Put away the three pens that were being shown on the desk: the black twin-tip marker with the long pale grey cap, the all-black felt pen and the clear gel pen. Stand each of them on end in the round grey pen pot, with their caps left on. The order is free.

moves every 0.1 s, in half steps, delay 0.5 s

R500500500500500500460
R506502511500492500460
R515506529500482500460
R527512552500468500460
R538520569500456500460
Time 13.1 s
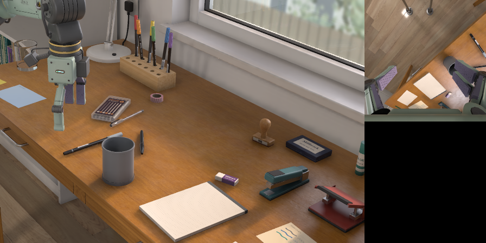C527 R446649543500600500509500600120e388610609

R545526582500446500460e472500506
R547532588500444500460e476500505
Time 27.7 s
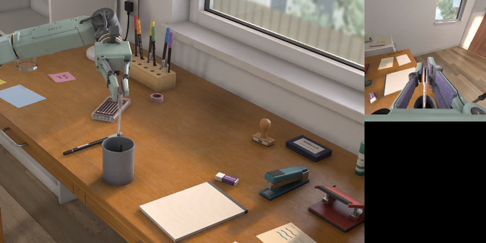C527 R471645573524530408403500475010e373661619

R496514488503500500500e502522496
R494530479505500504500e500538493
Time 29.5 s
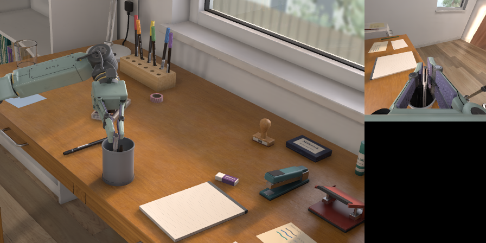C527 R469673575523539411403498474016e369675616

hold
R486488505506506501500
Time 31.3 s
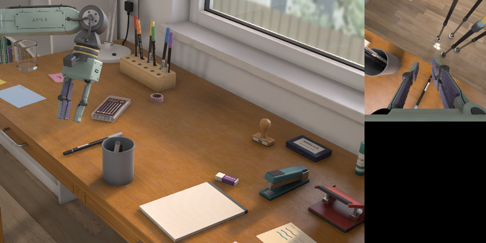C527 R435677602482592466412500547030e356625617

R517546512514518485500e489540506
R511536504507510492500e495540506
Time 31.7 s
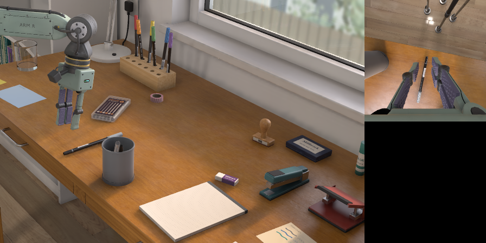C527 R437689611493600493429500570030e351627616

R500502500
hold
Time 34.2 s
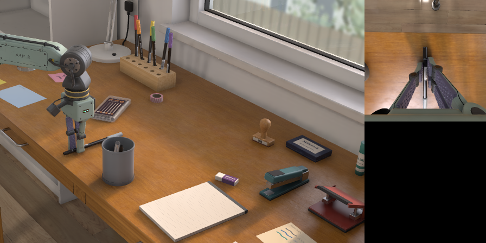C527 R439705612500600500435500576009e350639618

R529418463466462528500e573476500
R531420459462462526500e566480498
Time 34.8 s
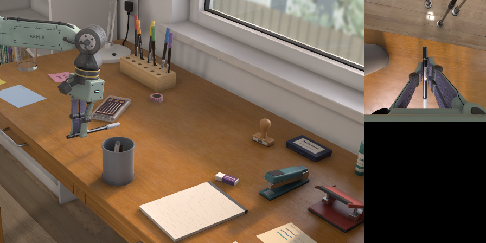C527 R444687607486597480419500559009e364630618

R539428453456462511500e508512501
R541428449455462507500e497512502
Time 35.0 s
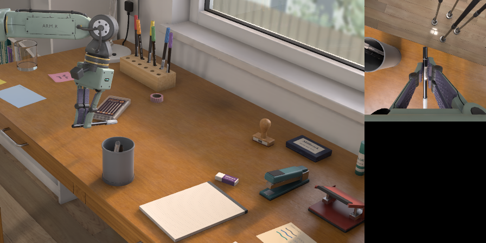C527 R447678602481591463411500546009e370628618

R544432449454460502500e488534507
R546436448453460501500e486576511
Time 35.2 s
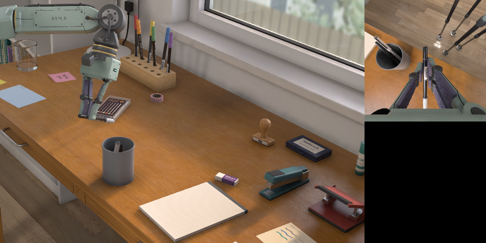C527 R451670597482583447406501533009e374629618

R546442448455462497500e483604511
R542464453461466495500
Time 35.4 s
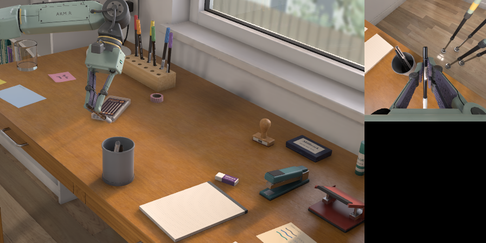C527 R456659590489569429401500516009e375630618

R534490462471474495500e489596498
R520508477482484496500e499584496
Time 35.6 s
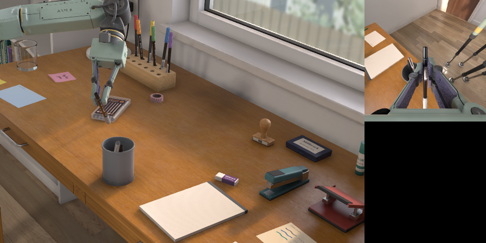C527 R460654586496560420400500505009e374633619

R510516490e499550496
R502510499e500520497
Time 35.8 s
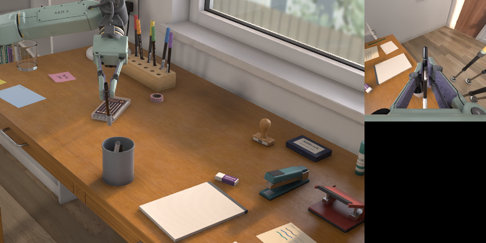C527 R465647580508546411400500490009e373643620

R500504500500500500500e502508499
R500502500
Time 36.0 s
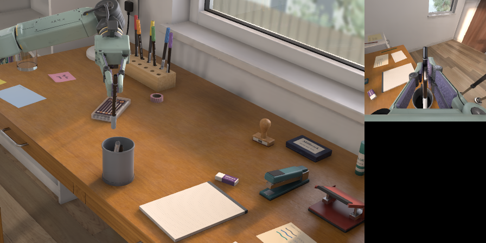C527 R469644576520534408402500479009e372652620

hold
R500502500
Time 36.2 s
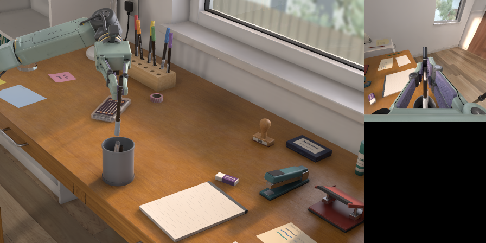C527 R471645574524529407403500475009e372658619

R513512500e515518496
R524524499497500500500e530544490
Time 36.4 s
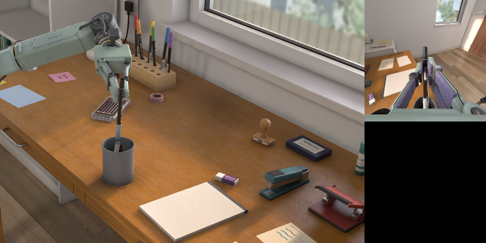C527 R471646573524528407403500474009e372659619

R525544503496500498500e531564484
R517564509496500498500e518568481
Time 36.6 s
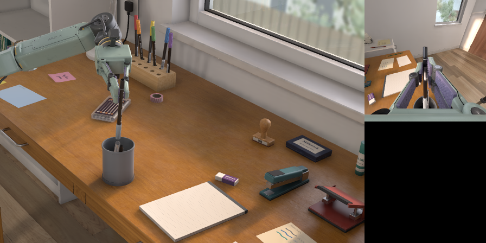C527 R471646573524528407403500475009e372659619

R510580513e502558483
R504584515499500498500e495546486
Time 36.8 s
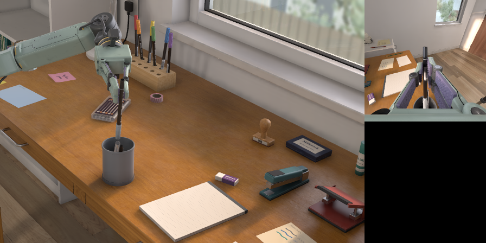C527 R472646573524528407403500474009e373661619

R498570514
R497546510
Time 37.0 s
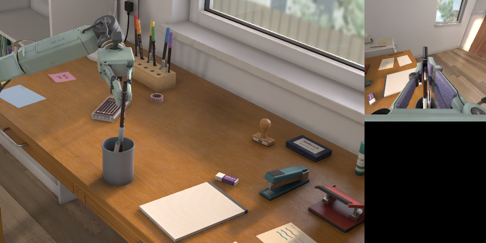C527 R475651574525527407403500475009e377667617

R499528506
R500518503
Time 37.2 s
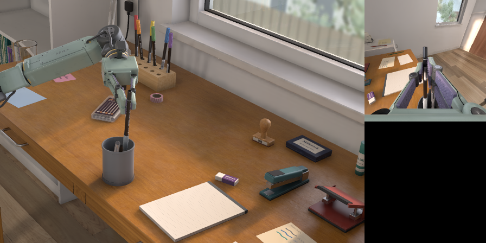C527 R476660575525525406403500475009e378674615

hold
R500502500500500500516
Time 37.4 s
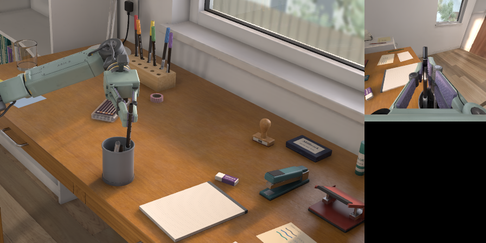C527 R476667576525525406403501475009e377679614

hold
hold
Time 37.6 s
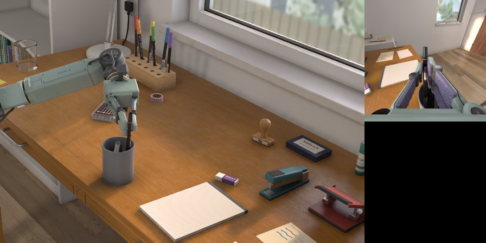C527 R476671577525525406403501475009e377680613

hold
R500500500
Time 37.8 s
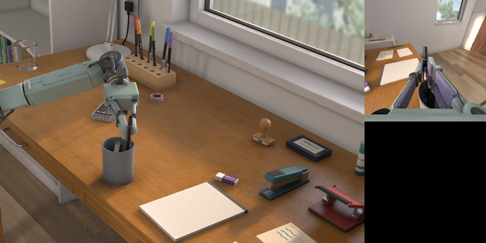C527 R476673578525525406403501475009e377681613

hold
hold
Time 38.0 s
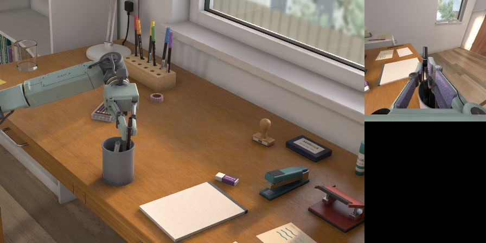C527 R476673578525525406403501475013e377681613

R497484512
R493466528
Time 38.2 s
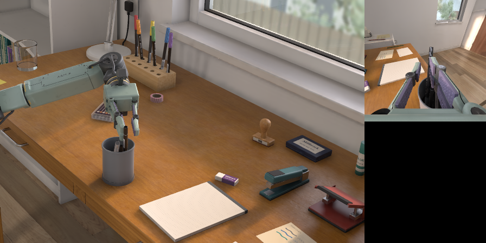C527 R476673578525525406403501475025e377681613

R488452547
R484446562500500500525e501454514
R484456565
